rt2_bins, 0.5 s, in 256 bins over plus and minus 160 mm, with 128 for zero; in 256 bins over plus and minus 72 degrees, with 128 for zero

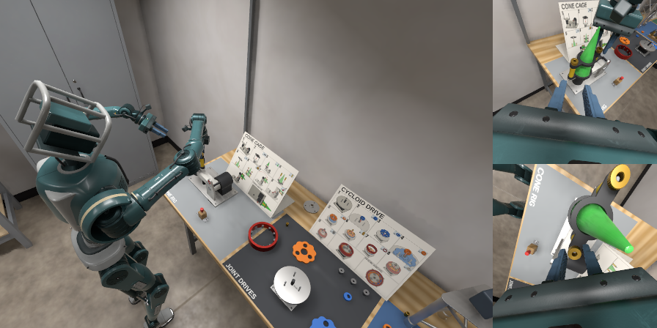R 551 40 243, -2 1 -100, 77 64 -1, 31. L 458 246 302, 57 -58 -58, -72 -70 -1, 32. Base. Camera 34 -837 1088, 52 53 -67, 75 -66 5

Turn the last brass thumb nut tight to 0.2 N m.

0 128 128 128 127 128 73 216 128 128 128 128 128 128 182 128 128 128
